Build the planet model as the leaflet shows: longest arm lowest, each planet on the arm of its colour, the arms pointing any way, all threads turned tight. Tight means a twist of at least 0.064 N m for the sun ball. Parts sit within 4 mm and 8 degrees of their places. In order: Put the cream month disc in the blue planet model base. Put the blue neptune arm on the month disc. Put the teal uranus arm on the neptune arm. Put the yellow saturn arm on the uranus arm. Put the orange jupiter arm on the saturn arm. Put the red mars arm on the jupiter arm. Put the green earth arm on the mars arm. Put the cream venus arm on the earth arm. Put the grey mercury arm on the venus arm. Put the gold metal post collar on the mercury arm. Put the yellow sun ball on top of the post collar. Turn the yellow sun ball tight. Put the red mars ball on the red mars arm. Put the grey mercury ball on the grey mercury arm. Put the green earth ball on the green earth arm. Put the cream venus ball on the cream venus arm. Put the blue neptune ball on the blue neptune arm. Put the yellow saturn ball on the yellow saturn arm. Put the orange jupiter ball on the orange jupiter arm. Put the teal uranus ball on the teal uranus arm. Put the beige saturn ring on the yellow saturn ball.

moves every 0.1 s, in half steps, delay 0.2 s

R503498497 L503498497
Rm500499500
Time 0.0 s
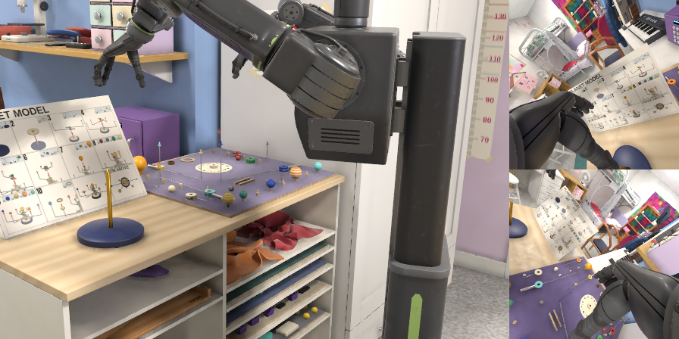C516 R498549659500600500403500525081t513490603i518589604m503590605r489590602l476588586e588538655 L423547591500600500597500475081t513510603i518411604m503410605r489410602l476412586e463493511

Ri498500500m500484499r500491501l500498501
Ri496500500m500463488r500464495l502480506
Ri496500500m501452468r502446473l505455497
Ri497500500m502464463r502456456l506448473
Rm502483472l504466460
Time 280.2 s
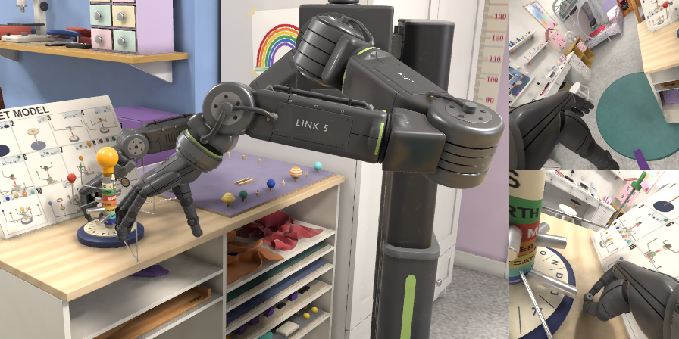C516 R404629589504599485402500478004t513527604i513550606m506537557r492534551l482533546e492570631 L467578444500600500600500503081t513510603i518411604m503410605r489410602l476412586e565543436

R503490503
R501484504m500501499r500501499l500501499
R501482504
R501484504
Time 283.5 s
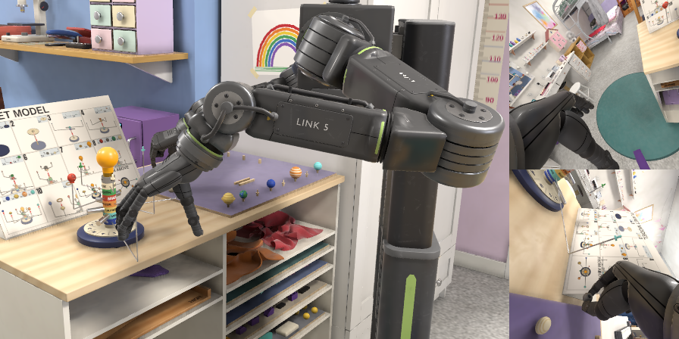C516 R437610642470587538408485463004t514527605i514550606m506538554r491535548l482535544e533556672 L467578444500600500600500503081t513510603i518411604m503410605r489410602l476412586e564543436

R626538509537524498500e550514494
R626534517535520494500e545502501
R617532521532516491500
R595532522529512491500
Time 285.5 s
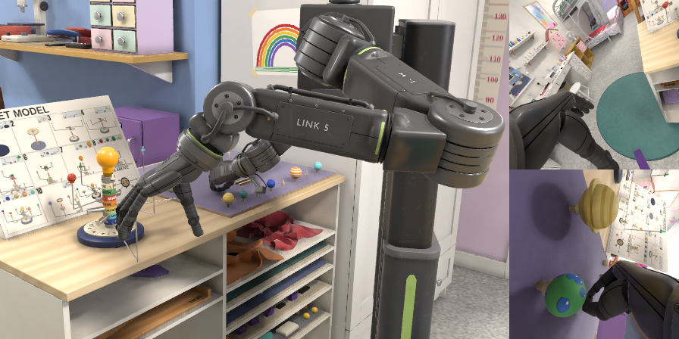C516 R475627647485564575402500481005t513527605i514550606m506538554r491535548l482535544e551563668 L467578444500600500600500503081t513510603i518411604m503410605r489410602l476412586e564543436

R501500502e579554429
Re580558415
Re577558402
Re570556391
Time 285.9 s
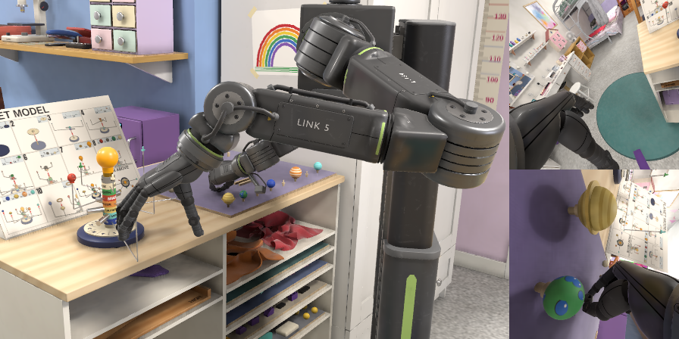C516 R475627647485565575402500481005t512527605i514549606m506538554r491535548l482535544e562571660 L468578444500600500600500503081t513510603i518411604m503410605r489410602l476412586e564543436

R502500506e552542412
hold
hold
hold
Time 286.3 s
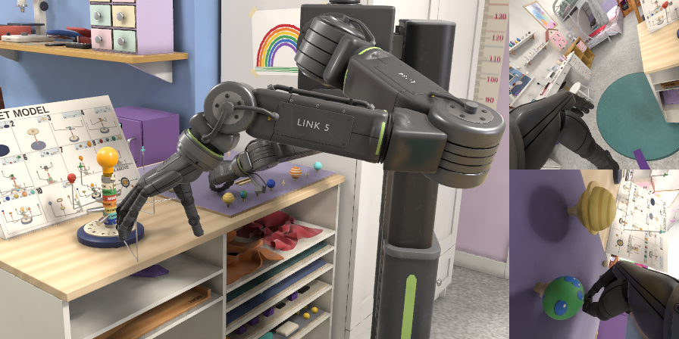C516 R475627647485565575402500481005t512527605i514549606m506538554r491535548l482535544e572580645 L468578444500600500600500503081t513510603i518411604m503410605r489410602l476412586e564543436

hold
hold
hold
R500502500t501507498i500493498
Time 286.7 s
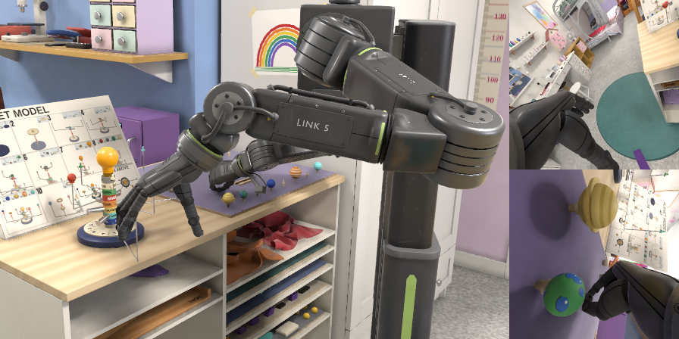C516 R476627647485565575402500481005t513527605i514549606m506538554r491535548l482535544e574581642 L467578444500600500600500503081t513510603i518411604m503410605r489410602l476412586e564543436

Rt500502499i500498499
Rt500499500i500501500
Rt500499500
Rt500498500i500502500
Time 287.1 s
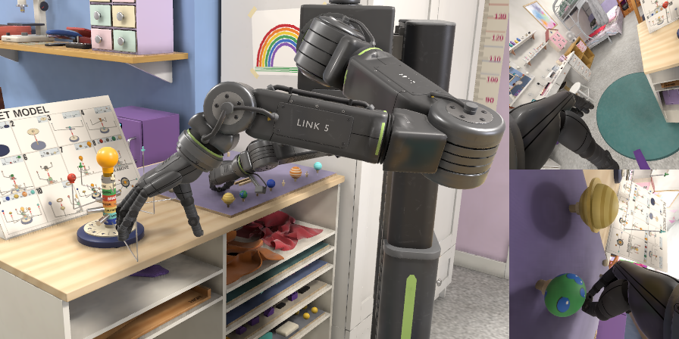C516 R476627647485564575402500481005t513526605i513550606m506538554r491535548l482535544e574581642 L467578444500600500600500503081t513510603i518411604m503410605r489410602l476412586e564543436

R501500502t500498500i500502500
Rt501496500i500504500
Rt501498500i500504500m500500502r500500501l500500501
Rt500500499r500499504l500500502
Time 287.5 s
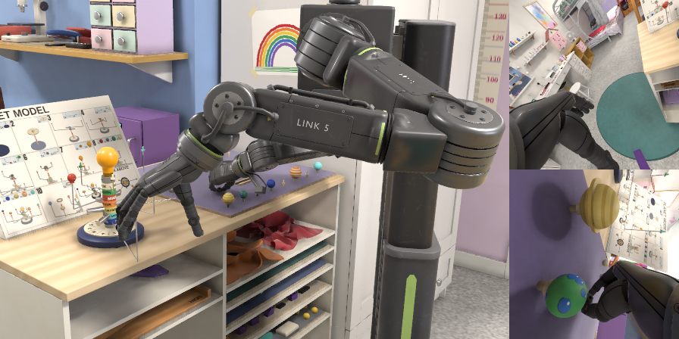C516 R476627647485564575402500481009t513524605i513552606m506538554r491535548l482535544e574581642 L467578444500600500600500503081t513510603i518411604m503410605r489410602l476412586e564543436

Rt499502500i499501500m500498504r500499503l500498504
Rt499500500i499501500m500499503l500499503
Rt499498500i499502499r500500502
Rt500498500m500500502l501500501
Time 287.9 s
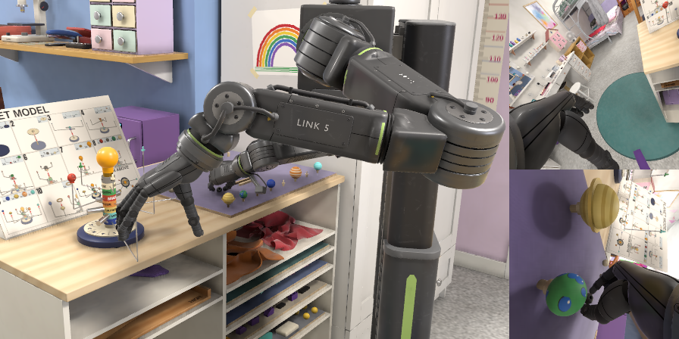C516 R476627647485564575402500481011t513523604i513556606m506537556r491535551l482534546e574581642 L467578444500600500600500503081t513510603i518411604m503410605r489410602l476412586e564543436

Rl501500501
Rt500498500i500502500m500500502r500500502
Rt500498500i500502500m500500502l500500501
Rr500500502
Rm499500502
Rl500500501
R501496502496500498500r500499501
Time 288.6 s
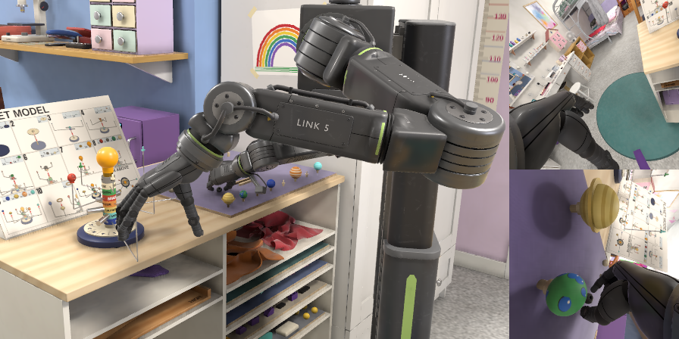C516 R476627647485564575402500481016t512520605i512559605m506536561r491534555l482534549e574581642 L467578444500600500600500503081t513510603i518411604m503410605r489410602l476412586e564543436

R501490502489500496500
R501490504478500495500l501499500
R500492506468500493500
R500496506460500492500
R500496506455500490500
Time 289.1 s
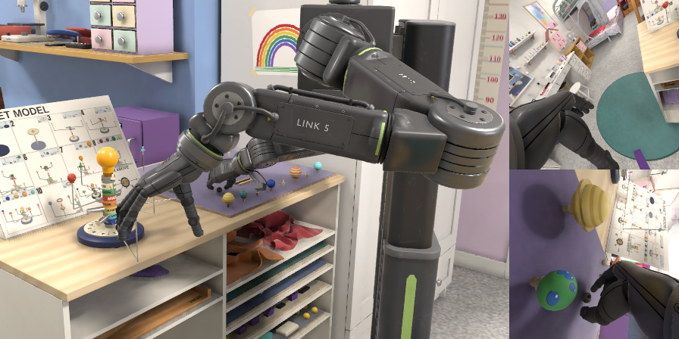C516 R476626647486568572402500481016t512519605i513559605m505536562r491534556l482533550e574580644 L467578444500600500600500503081t513510603i518411604m503410605r489410602l476412586e564543436

R500496506453500490500
R498496507453500490500
R498496507453500490500
R498496507453500490500
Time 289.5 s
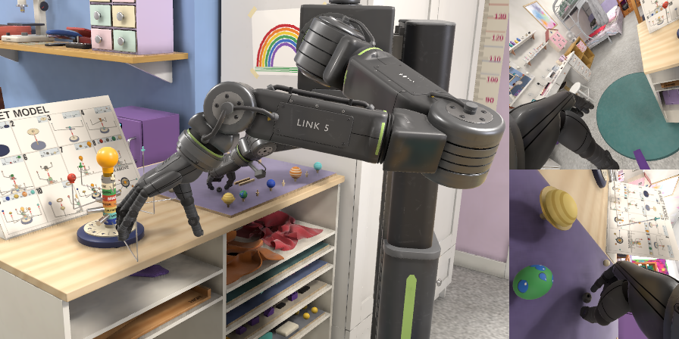C516 R476626647490586551402500481016t512519605i513559605m505536562r491533556l482533550e572573654 L467578444500600500600500503081t513510603i518411604m503410605r489410602l476412586e564543436

R499496508453500490500
R499496508451500492500
R499498508451502492500
R498498507450502490500
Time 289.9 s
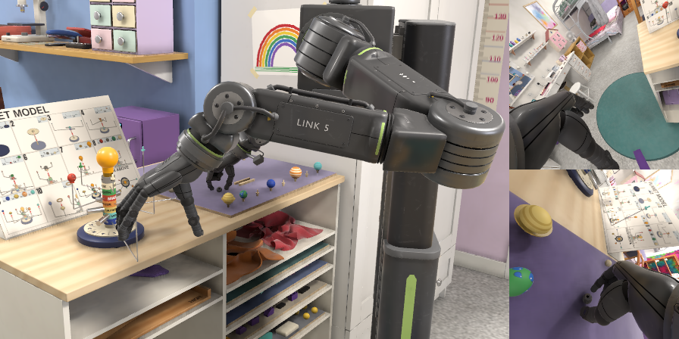C516 R476626648495595530402501481016t512519605i513559605m505536562r491533556l482533550e570566661 L467578444500600500600500503081t513510603i518411604m503410605r489410602l476412586e564543436

R498498507451500489500
R498498507453500490500
R499500508453500490500
R499500511453502490500
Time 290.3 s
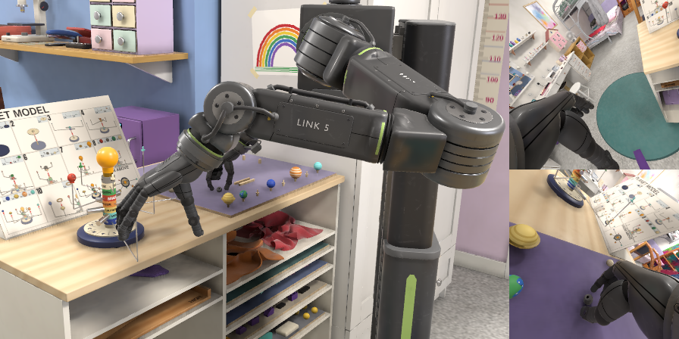C516 R476626648500600503402500481016t512519605i513559605m505536562r491533556l482533550e566556669 L467578444500600500600500503081t513510603i518411604m503410605r489410602l476412586e564543436

R497500513453502490500
R497500513453504490500
R499500508451502492500
R500500506451502492500
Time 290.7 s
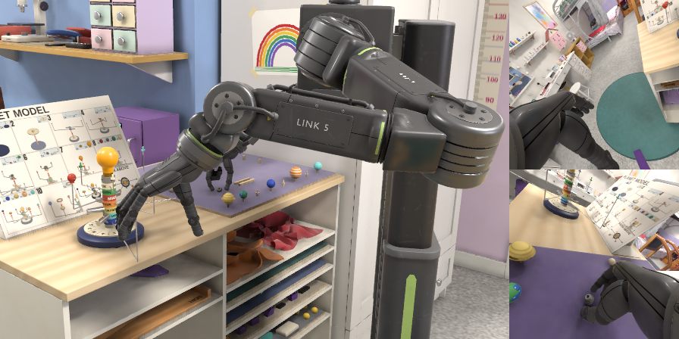C516 R476626648506597477402501480016t512519605i513559605m505536562r491533556l482533550e559547676 L467578444500600500600500503081t513510603i518411604m503410605r489410602l476412586e564543436

R498500504451500492500
R497500503452500493500
R498500501456500495500
R498502501464500494500
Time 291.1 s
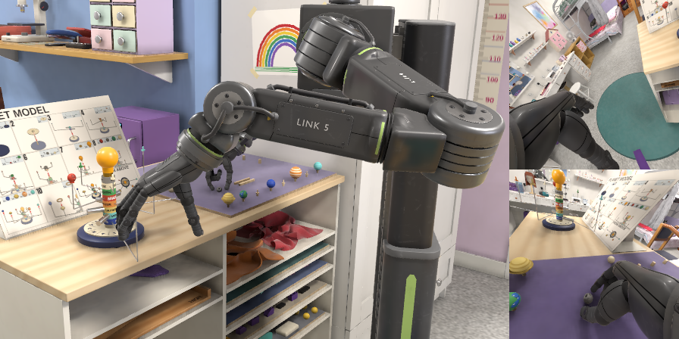C516 R476626649510587452402501481016t512519605i513559605m505536562r491533556l482533550e559555672 L467578444500600500600500503081t513510603i518411604m503410605r489410602l476412586e564543436

R501502502472500495500
R501502502482500497500
R501500502490500498500
hold
